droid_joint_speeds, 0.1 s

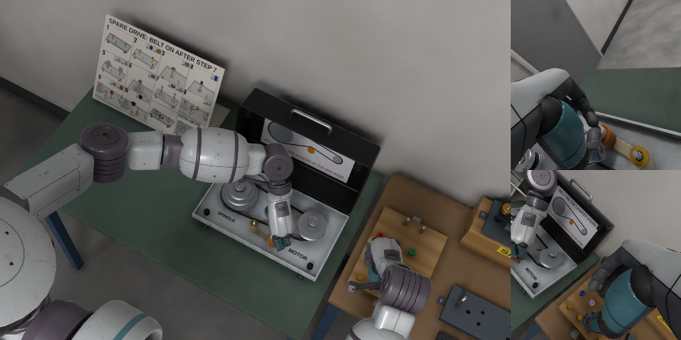R joints 9 54 25 112 70 -88 -11, 523 -542 1124, 0 0 -100, 94 34 0, 34, tips 21 30 153, 34 85 155, 9 85 154. L joints 75 -1 -88 58 107 -72 -83, 591 -263 882, 0 0 -100, 71 71 0, 0, tips 24 -46 133, 28 -69 136, 9 -54 93. Torso joints 566. Base. Camera -102 -485 2537, 45 20 -87, 48 -88 5

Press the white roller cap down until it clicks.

[0.00, 0.00, 0.00, 0.00, 0.00, 0.00, 0.00, 0.71, 0.000, 0.000, 0.000, 0.000, 0.000, 0.000, 0.000, 0.000, 0.000, 0.00, 0.00, 0.00, 0.00, 0.00, 0.00, 0.00, 1.00, 0.000, -0.018, 0.001, 0.000, 0.000, 0.000, 0.000, 0.000, 0.000, 0.000, 0.000, 0.000, 0.00]
